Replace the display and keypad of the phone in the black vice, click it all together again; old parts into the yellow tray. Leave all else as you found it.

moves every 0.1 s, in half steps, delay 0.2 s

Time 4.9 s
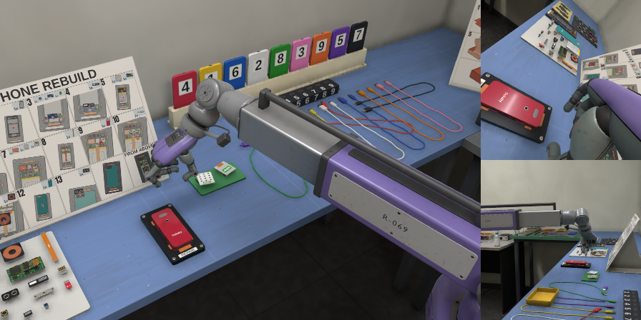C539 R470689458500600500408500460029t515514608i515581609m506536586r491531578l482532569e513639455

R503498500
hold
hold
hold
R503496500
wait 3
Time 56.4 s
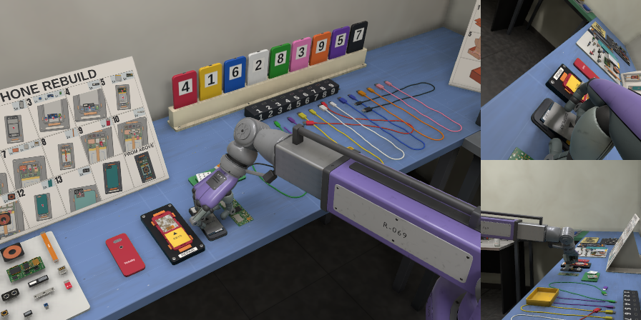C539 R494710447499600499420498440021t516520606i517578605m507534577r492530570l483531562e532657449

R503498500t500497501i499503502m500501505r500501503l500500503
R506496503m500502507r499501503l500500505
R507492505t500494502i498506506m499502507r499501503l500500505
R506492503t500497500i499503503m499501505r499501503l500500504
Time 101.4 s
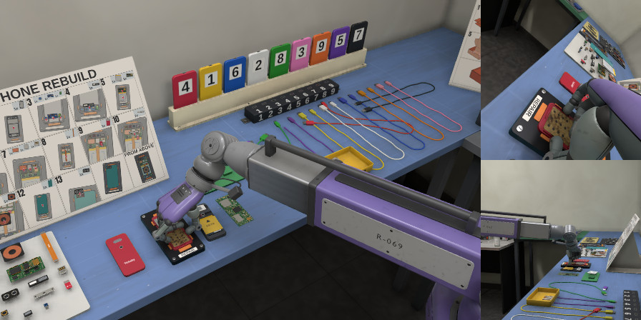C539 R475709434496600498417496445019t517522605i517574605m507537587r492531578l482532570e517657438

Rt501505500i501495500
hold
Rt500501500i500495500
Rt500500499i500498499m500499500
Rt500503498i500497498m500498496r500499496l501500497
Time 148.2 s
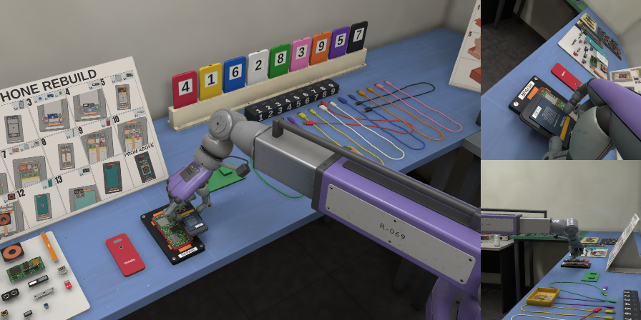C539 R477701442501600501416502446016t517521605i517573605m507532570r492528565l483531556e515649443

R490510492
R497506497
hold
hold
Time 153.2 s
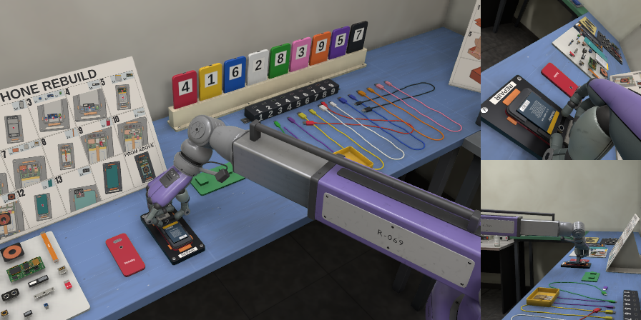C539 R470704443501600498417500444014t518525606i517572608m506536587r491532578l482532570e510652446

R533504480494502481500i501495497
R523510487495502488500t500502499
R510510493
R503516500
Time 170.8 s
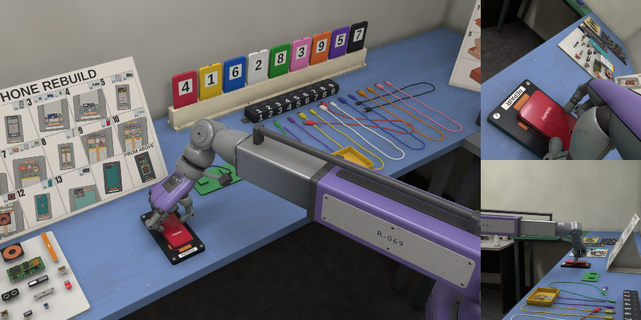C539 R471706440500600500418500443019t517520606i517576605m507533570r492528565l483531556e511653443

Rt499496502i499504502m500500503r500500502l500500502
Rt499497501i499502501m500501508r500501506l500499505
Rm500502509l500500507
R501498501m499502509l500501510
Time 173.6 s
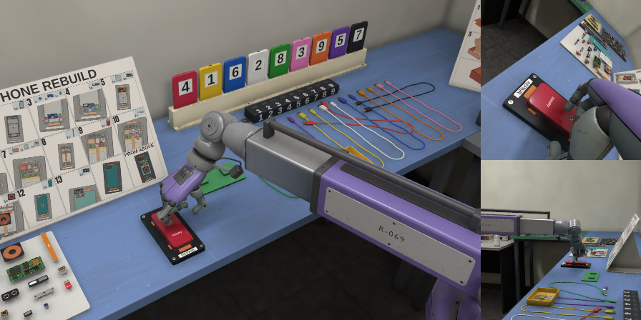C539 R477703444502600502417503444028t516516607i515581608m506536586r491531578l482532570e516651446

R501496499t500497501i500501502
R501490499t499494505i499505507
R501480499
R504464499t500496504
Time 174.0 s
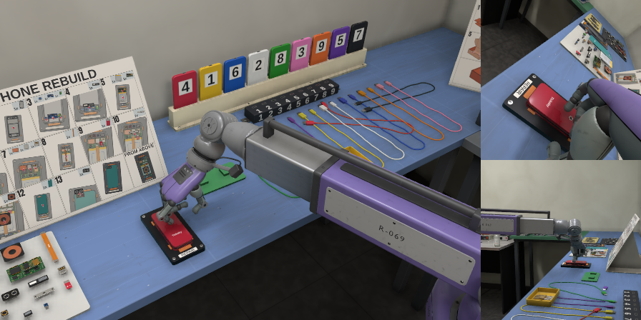C539 R477702444503600502417503444031t515514609i515582610m506536586r491531578l482532570e516650445

R509450498
R520442495
R531438493
R540446491
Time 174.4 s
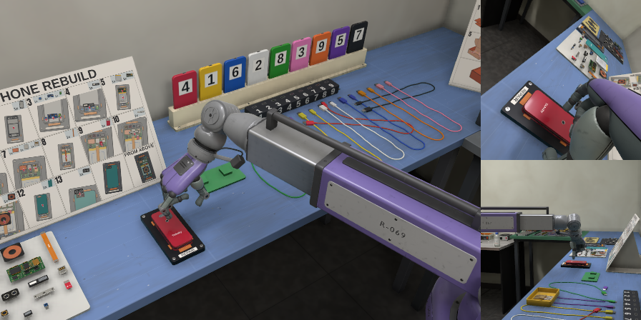C539 R479693444502600502417503444036t515510613i515585614m506536586r491531578l482532570e518642445

R541454492
R533468494
R520482495
R510490496
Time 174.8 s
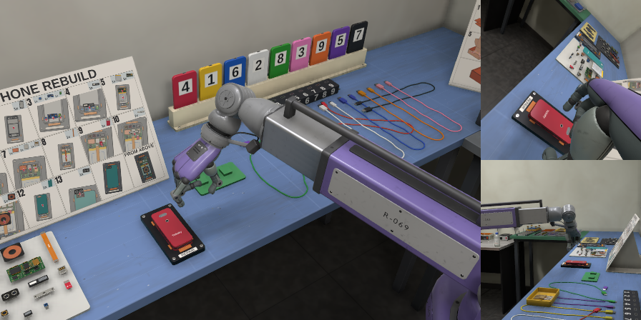C539 R487684442502600502417503444036t516510613i515585614m506536586r491531578l482532570e525634443

R504496499
hold
hold
hold
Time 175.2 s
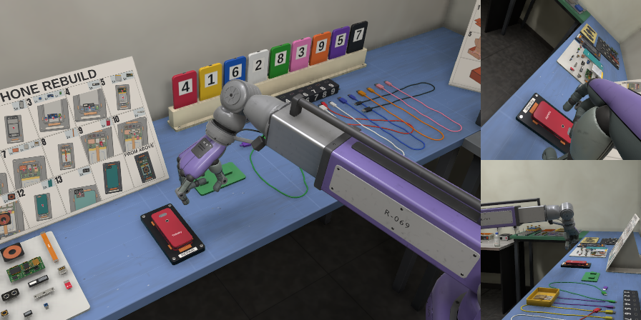C539 R488683442502600502417503444036t516510613i515585614m506536586r491531578l482532570e526633442

hold
hold
hold
hold
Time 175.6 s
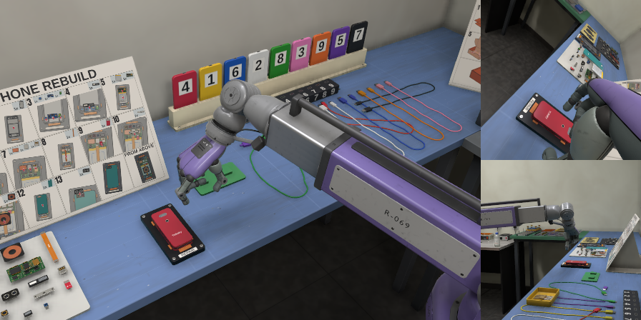C539 R488683442503600502417503444036t516510613i515585614m506536586r491531578l482532570e526633442

hold
hold
hold
hold
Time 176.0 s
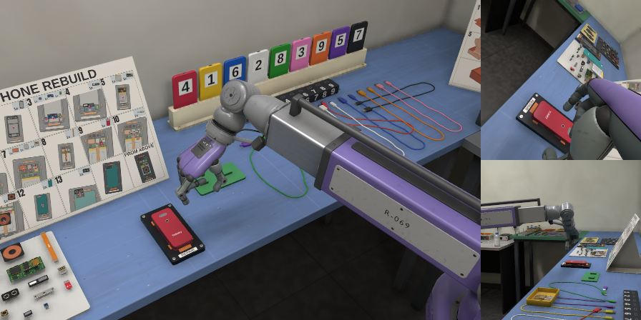C539 R488683442503600502417503444036t516510613i515585614m506536586r491531578l482532570e526634442

done
